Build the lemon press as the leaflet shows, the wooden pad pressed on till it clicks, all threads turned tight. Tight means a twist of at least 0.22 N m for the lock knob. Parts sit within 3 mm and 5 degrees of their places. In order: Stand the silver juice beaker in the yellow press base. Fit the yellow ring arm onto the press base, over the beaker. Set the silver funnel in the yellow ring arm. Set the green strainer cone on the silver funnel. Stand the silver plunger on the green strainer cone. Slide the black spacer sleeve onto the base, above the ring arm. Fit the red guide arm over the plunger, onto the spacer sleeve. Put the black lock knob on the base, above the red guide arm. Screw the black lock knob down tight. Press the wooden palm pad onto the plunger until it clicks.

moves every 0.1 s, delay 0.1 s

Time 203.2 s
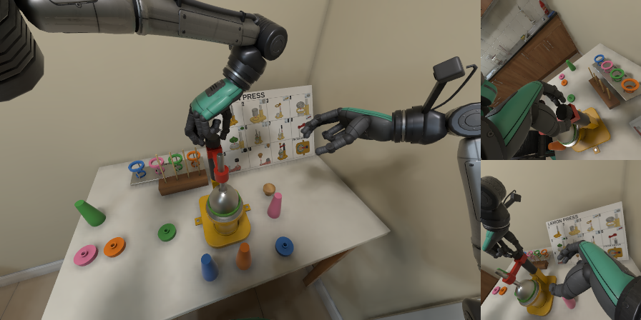C543 R542558332418556487484500599053t515513625i523580625m506580625r490540566l479539559e601590253 L485561337500600500595500533035t515479624i524429626m506428625r490460566l478461560e450502288

L500500500500502500500t500501500i500506500m500505500
L500500500500511500500t500499500i499502500m500501500
L500500500500523500500t500490498i499505499m500503499r500500499l501499499
L500500500500538499500t501481495i498508497m500506497r500500497l501500497e482483491
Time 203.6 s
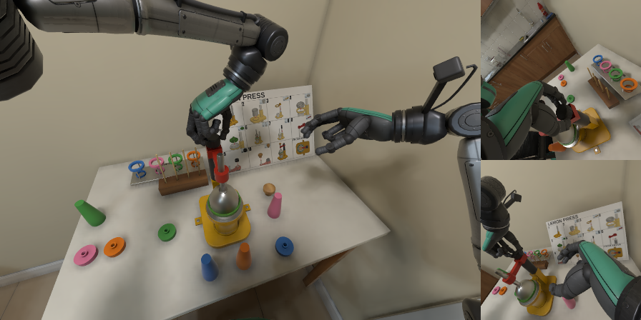C543 R542558332418556487484500599053t515513625i523580625m506580625r490540566l479539559e602590253 L485561337500600500596500527031t515479625i524433626m506432626r490460566l478461560e449502288

L500500499500549499500t501477493i499511496m500509496l501499497
L499499499500555500500t501482495i499509497m500508497r500500497
L499499499500556500500t501481495i499510497m500508497r500500497l501499497e459487486
L499499500499556500500t500480494i498511497m500509497
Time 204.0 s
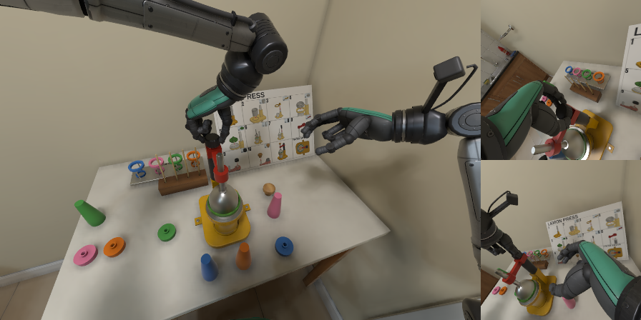C543 R542558332418556487484500599053t515513625i523580625m506580625r490540566l479539559e601590253 L485561337500600500594500465028t516476624i524433625m506432625r490460563l479460557e438495284

L498500499499556499500r500500497l500500498e451498484
L498500499500556499500r500499497l500500498
L498500499500556499500
L498501500500556499500t499480494r500499498l500499498e450520484
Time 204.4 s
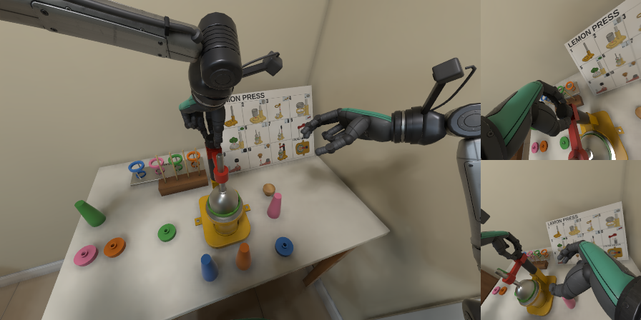C543 R542558332418556487484500599053t515513625i523580625m506580625r490540566l479539559e601590253 L485561337500600500541500409027t517475624i524433625m506432625r490460559l479460554e419494277

L498501500499556499500
L498501500499553499500
L498501500499551499500t498481495r500499498l500499499
L498501500499549499500
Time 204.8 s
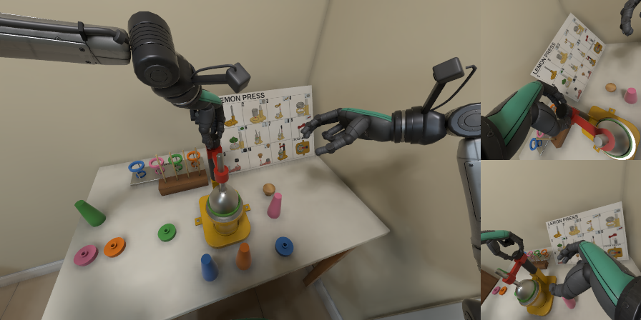C543 R542558332418556487484500599053t515513625i523580625m506580625r490540566l479539559e601590253 L485561337499600500465500406027t517475624i524433625m506432625r490459558l478459552e402504272

L498501501499549499500e489540509
L498502501499550499500r499498499e498546516
L498502501498553499500
L498502501498555500500
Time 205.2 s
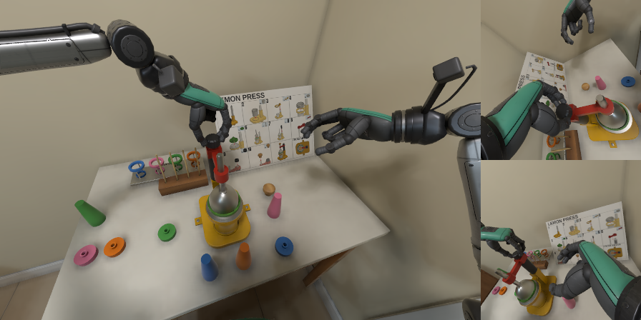C543 R542558332418556487484500599053t515513625i523580625m506580625r490540566l479539559e601590253 L485561338499600501413500451027t516475624i524433625m506432625r490458556l478458551e397519275

L499502502498556500500
L499502502498557499500e541512529
L499501502498557499500
L499501502498552500500e549497522
